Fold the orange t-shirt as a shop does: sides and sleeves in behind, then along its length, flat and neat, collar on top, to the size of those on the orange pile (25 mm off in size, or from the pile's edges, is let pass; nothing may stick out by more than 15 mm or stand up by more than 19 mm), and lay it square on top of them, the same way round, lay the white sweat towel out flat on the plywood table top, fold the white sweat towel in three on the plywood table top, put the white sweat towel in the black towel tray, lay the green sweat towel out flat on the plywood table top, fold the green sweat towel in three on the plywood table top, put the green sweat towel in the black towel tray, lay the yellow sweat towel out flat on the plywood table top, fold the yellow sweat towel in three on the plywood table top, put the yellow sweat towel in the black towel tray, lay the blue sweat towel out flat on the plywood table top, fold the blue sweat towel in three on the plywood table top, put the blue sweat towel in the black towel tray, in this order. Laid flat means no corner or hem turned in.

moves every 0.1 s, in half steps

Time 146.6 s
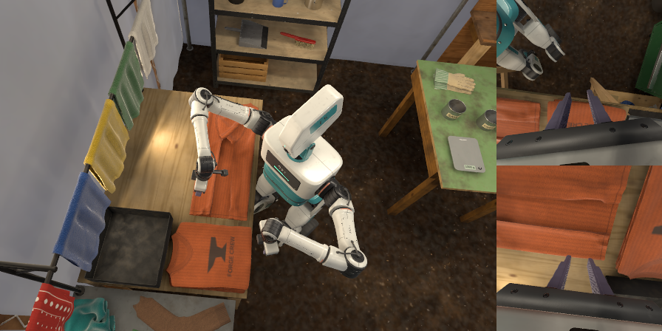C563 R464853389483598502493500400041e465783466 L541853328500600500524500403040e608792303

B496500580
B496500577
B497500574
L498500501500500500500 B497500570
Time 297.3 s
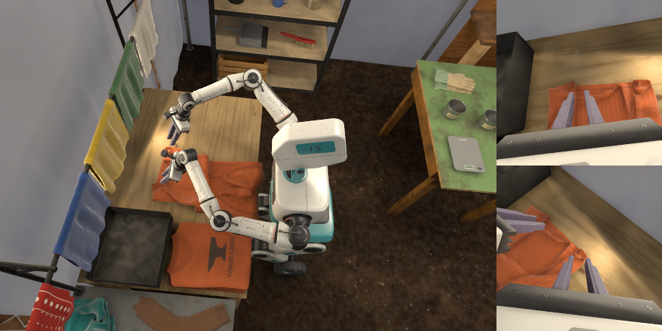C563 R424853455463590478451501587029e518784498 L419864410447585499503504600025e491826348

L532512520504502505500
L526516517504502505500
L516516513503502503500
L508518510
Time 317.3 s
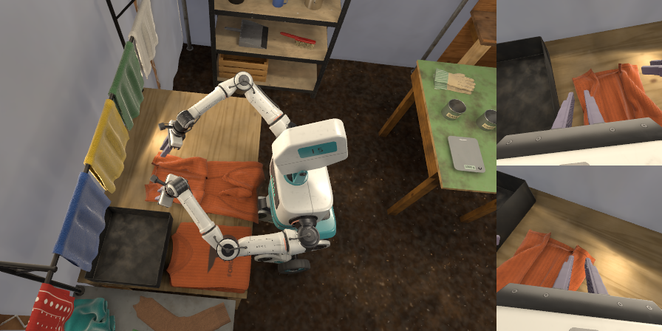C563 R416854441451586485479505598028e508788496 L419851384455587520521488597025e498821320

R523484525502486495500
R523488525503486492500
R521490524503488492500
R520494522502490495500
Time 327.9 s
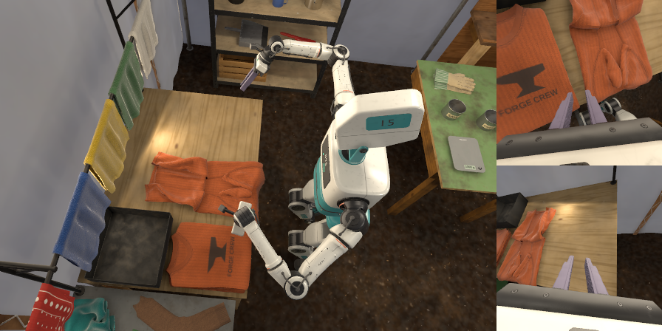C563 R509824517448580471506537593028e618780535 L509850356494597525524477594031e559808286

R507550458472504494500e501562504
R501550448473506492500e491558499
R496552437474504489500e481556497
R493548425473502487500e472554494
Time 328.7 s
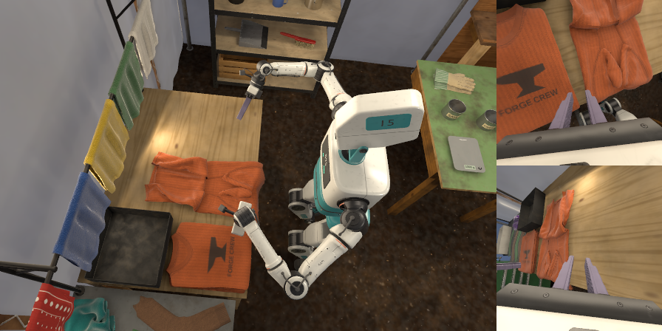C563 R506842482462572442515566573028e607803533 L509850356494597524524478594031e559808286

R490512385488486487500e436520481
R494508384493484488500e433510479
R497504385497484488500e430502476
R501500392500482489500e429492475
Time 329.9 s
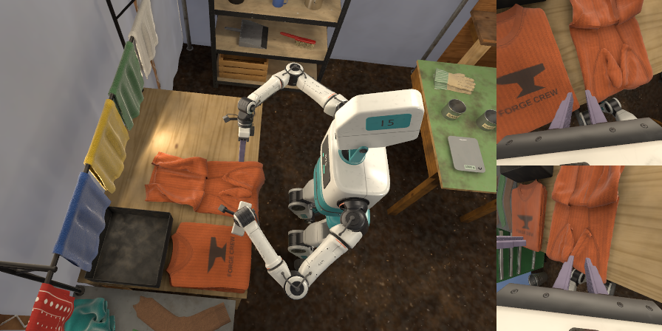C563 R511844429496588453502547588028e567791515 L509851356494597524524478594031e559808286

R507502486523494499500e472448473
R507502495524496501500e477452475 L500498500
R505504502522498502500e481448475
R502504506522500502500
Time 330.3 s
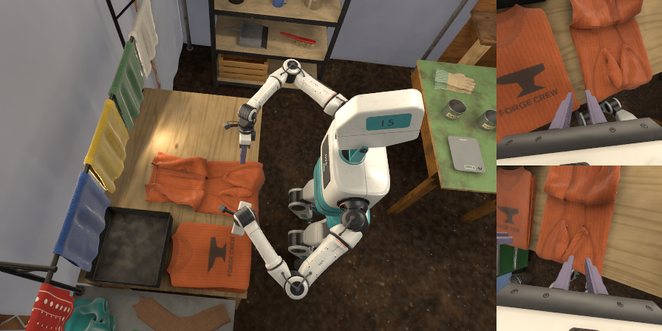C563 R512845428497595469500531595028e561780509 L509850356494597524524478594031e559808286

R498500512520500503500e485456474
R497500514519500503500e491454478
R497498514517502504500e495462483
R497498514514502503500e495470483
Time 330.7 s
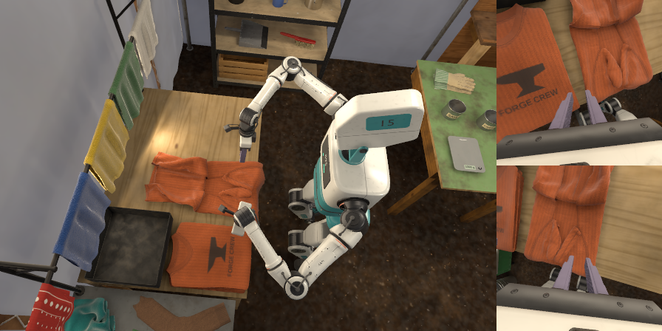C563 R511845431494598482500518598028e559771504 L509850356494597524524478594031e559808286

R497496514513502501500e497474486
R496496512512502502500e497478488
R497498510508500503500e499484492
R499500507505500502500e500490496
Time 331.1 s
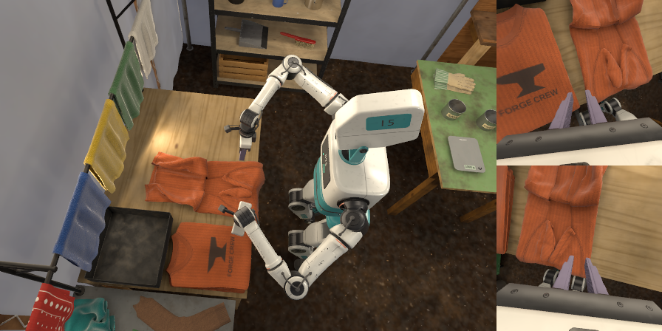C563 R511844433492599489501511599028e559766502 L509850356494597525524478594031e559808286

hold
hold
R504502490499504498500
R508506477501508497500
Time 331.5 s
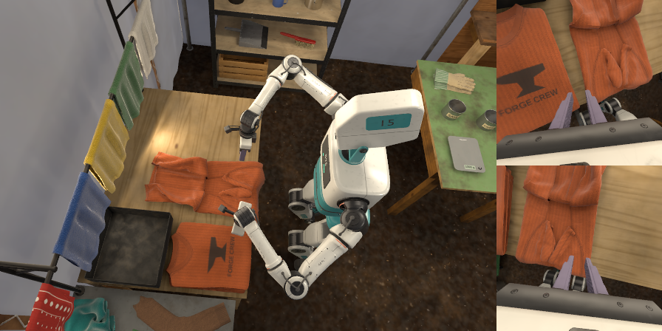C563 R511844432493599490503510599028e558766501 L509850356494597524524478594031e559808286

R510510470501508497500
R509512468501510497500
R510514466501512497500
R511516463503512497500
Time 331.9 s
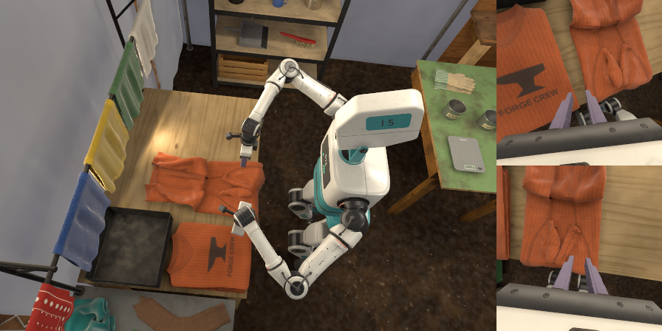C563 R513847425494600492511509599028e555766495 L509850356494597524524478594031e559808286

R511520463503512497500
R512522465501514497500
R511524468501514497500
R511526470503514497500
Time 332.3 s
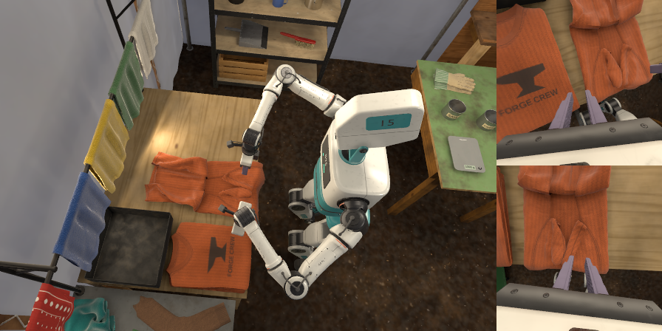C563 R516852418496600494521506598028e551767488 L509850356494597524524478594031e559808286

R508528471503514497500
R507530474503514497500
R506532478500514496500
R504530483501512497500
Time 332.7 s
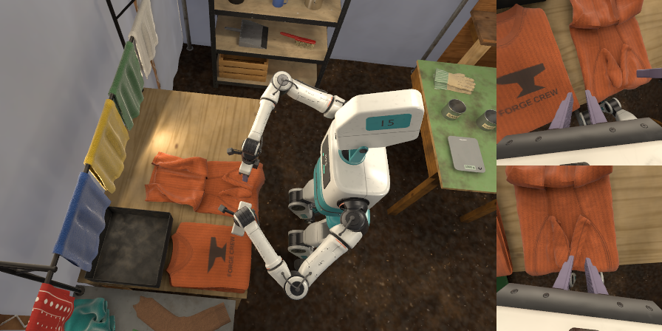C563 R517859412498600496532504595028e548769481 L509850356494597524524478594031e559808286

R503532486503510497500
R504532488504508499500
R503532490502506499500
R501532493502506499500e493512483
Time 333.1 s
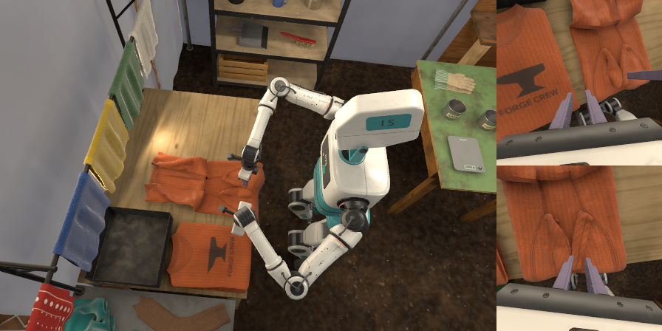C563 R518866410500600499537501593028e545773477 L509850356494597524524478594031e559808286

R500528494502504499500e494506481
R500524496502504499500e496506484
R501514497e498508494
hold
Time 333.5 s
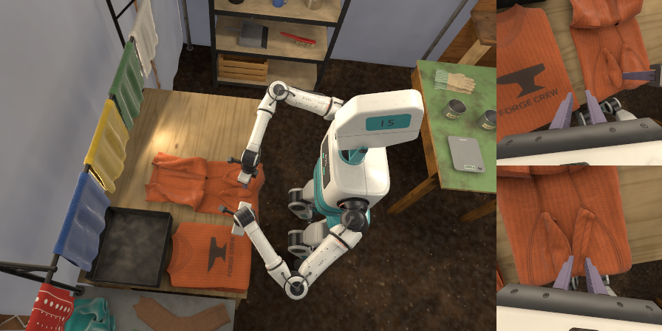C563 R518870409500600500539500592028e544774474 L509850356494597524524478594031e559808286

hold
hold
R500504500
R501510502
R501514502
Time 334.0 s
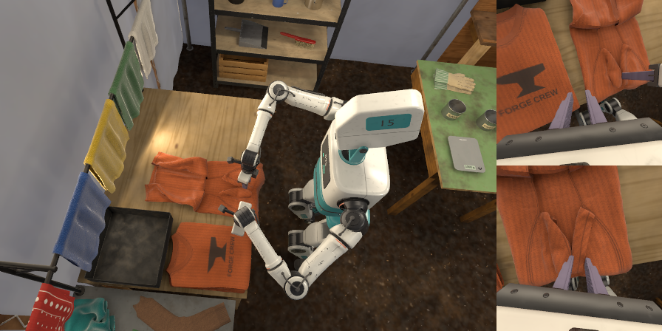C563 R518871409500600500539500592028e544775474 L509850356494597525524478594031e559808286

R501516502
R501514502
R501512504
R501508502
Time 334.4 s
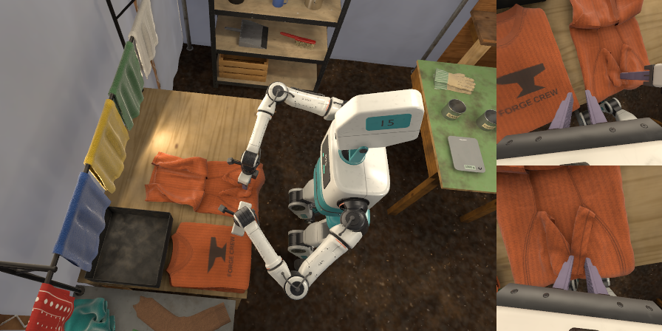C563 R518874410500600500539500592028e544777474 L509850356494597525524478594031e559808286

hold
hold
R500502500500500500494
hold
hold
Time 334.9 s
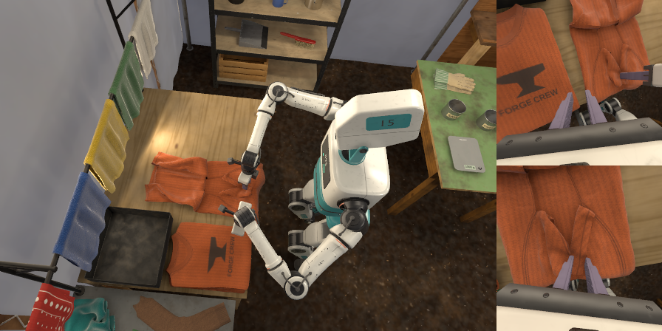C563 R518874410500600500539500592022e544777474 L509850356494597525524478594031e559808286

hold
R499502498500500500495
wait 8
R500500500
hold
hold
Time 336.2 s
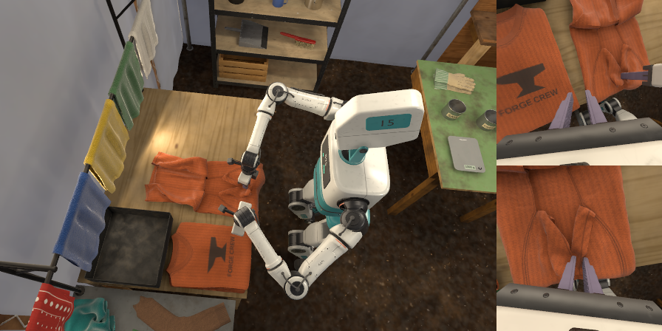C563 R518874409500600500539500592017e544777474 L509850356494597525524478594031e559808286

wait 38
R500500500500500500494
hold
R499500498500500500494
hold
hold
hold
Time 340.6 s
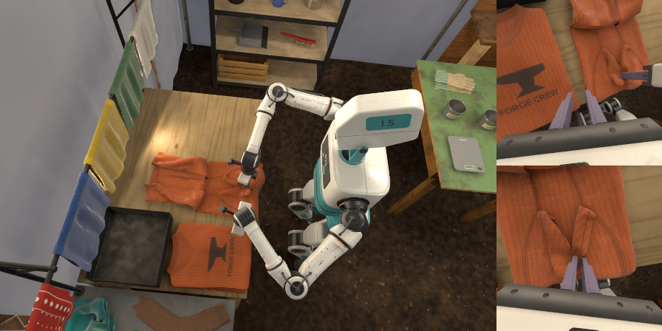C563 R518874409500600500539500592011e544777473 L509850356494597525524478594031e559808286

R500500500500500500497
R500500500500500500497
R500500500500500500497
hold
hold
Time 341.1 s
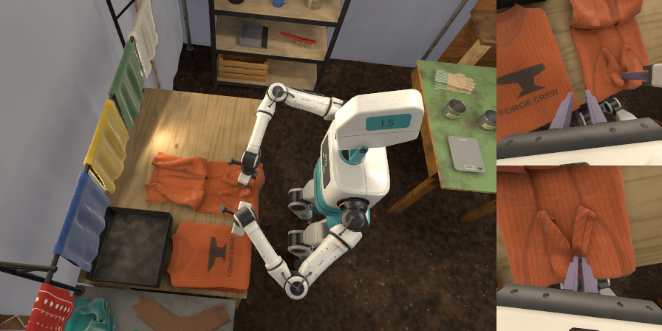C563 R518874409500600500539500592005e544777473 L509850356494597525524478594031e559808286

hold
R500500500500500500495
hold
R499500498
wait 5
R501494502
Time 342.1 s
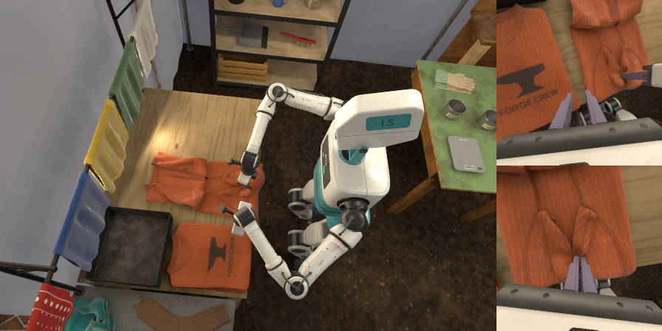C563 R518874409500600500539500592004e544777473 L509850356494597525524478594031e559808286

R499486503
R499478503
R500476504502498499500
R500474504
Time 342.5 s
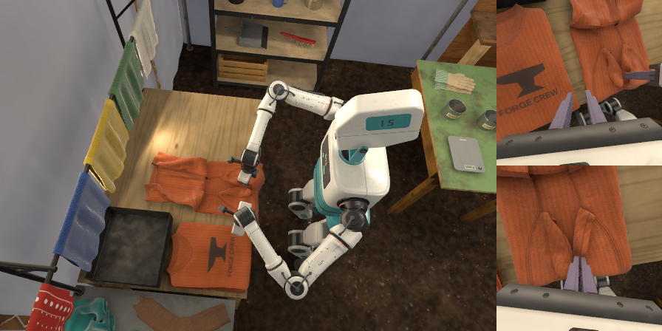C563 R518870410500600500539500592004e545775474 L509850356494597525524478594031e559808286

R500472504
R501472504
R500474504
R499478503
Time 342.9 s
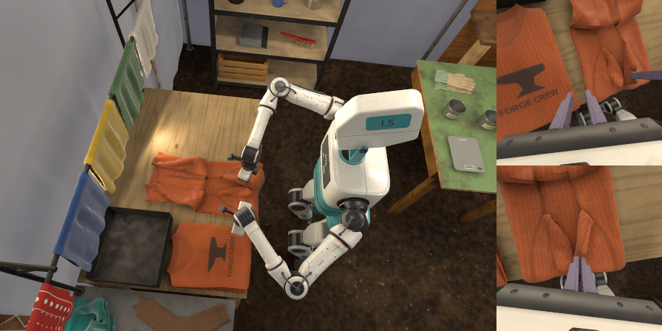C563 R518864411500600500538500592004e545772476 L509850356494597525524477594031e559808286

R501482502
R501490502
hold
hold
hold
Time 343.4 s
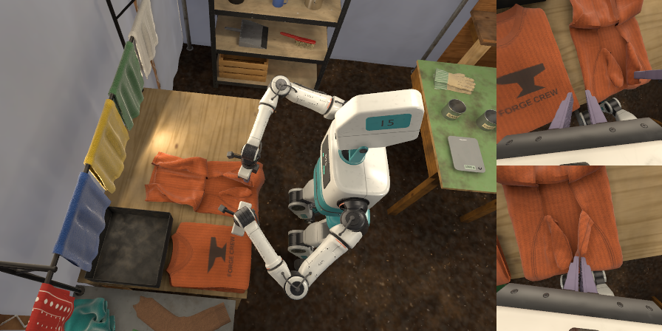C563 R518862411500600500538500592004e546770476 L509850356494597525524478594031e559808286

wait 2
R500490504 L501500502
R500480511497498499500 L502502506497500499500
R500474517496498500500 L501502508
R500472522496498500500 L500502511497498499497
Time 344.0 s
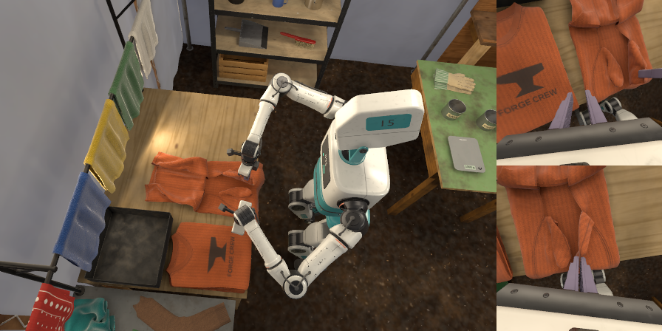C563 R518858413500600498538501593004e547769480 L509851357495597523524478595031e558808287

R500470522496496500500 L501504513496498500497
R501468523494496500500 L504504516
R502470527494498500500 L505504517496500500500
R501468530494498500500 L504506520
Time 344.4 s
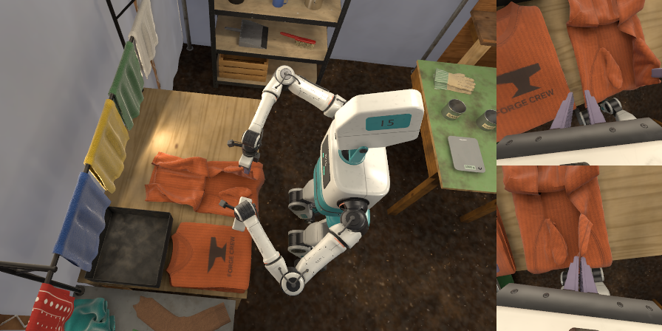C563 R518851418500600494536506593004e551767488 L510851360495598520523481595028e556809289

R500468532494496500500 L503506523496500500500
R500468532494496500500 L503506525496500500500
R500470537494494500500 L505508528495500498500
R499470539494494500500 L504510531495500498500
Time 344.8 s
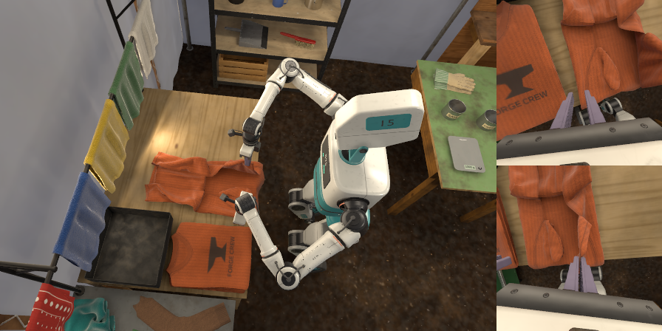C563 R518844425499599489532511594004e556765497 L511853366496598517523484596028e553809294

R500470543492494501500 L503510535495500498500
R499470546492494501500 L505510539495500498500
R498472548492494501500e538496545 L507510545496502500500
R500474548492494501500 L506512547496502500500
